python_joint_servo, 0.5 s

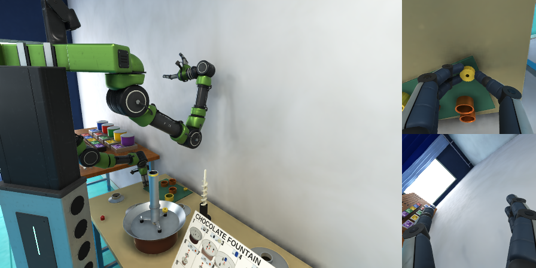R joints 32 51 116 102 -108 25, 566 -244 825, 62 73 29, 33 -58 75, 126, tips 0 -75 146, 12 74 147, -12 74 147. L joints -28 26 51 -37 -53 -103, 623 -13 39, 7 -12 -99, 87 50 0, 18, tips 0 17 144, 12 -17 147, -12 -18 147. Torso joints 675. Base. Camera -674 -650 810, 94 18 -28, 20 -98 2
right.servo_j([0.551, 0.886, 2.025, 1.778, -1.884, 0.428])
right.gripper.move(0.126)
right.move_thumb(0.000, -0.075, 0.146)
right.move_index(0.012, 0.074, 0.147)
right.move_middle(-0.012, 0.074, 0.147)
left.servo_j([-0.481, 0.448, 0.896, -0.651, -0.928, -1.802])
left.gripper.move(0.018)
left.move_thumb(0.000, 0.017, 0.144)
left.move_index(0.012, -0.017, 0.147)
left.move_middle(-0.012, -0.018, 0.147)
torso.move(0.675)
base.move(0.000, 0.000, 0.000)

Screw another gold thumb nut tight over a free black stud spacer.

left.servo_j([-0.480, 0.440, 0.933, -0.637, -0.952, -1.824])
left.gripper.move(0.003)
left.move_thumb(0.000, 0.008, 0.142)
left.move_index(0.012, -0.008, 0.144)
left.move_middle(-0.012, -0.008, 0.144)
